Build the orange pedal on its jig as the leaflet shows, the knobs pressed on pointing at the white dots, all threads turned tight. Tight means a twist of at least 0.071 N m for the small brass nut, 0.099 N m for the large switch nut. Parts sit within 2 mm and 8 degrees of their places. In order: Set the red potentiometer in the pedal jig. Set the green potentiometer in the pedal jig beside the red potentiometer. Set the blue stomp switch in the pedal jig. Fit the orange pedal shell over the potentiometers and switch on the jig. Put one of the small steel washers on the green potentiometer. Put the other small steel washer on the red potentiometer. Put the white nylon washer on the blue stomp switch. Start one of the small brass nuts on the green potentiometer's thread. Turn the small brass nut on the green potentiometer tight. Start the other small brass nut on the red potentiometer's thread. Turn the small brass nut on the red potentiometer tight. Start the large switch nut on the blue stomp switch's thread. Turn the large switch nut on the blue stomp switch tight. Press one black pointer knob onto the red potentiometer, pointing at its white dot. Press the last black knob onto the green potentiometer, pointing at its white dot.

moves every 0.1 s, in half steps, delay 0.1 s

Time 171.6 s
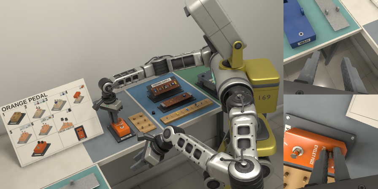C532 R430734562501600500421501561012e496678592 L461707459428567514519500598040e545664394

R500500500500620500500
R500500500501618502500
R500500500500618500500
R500500500500618500500
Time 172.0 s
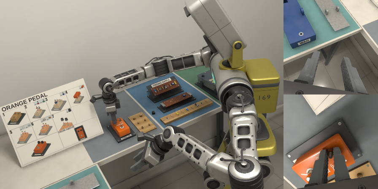C532 R430734562500600500498500600012e496679593 L461707459428567514519500598040e545664394

R500500500502620499500
R500500500500620500500e500514493
R498500501500618500500
R498500501500618500500
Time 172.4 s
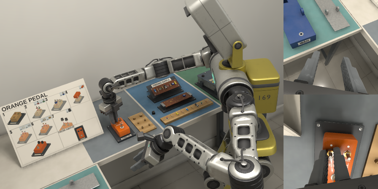C532 R430734562500600500577500564012e496681592 L461707459428567514519500598040e545664394

R498500501500618500500
R500500500500618500500
R500500500500620500500
R500500500502604499510
